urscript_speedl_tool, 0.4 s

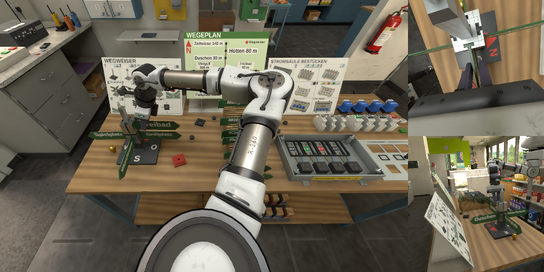R -244 475 462, -29 96 0, 0 0 100, 15. Base. Camera 1462, 0 76 65, 100 0 0

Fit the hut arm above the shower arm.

speedl(in_tool([0.000, 0.000, -0.030, 0.00, 0.00, 0.00]), a=5)
rq_move(220)
set_base([0.000, 0.000, 0.000])
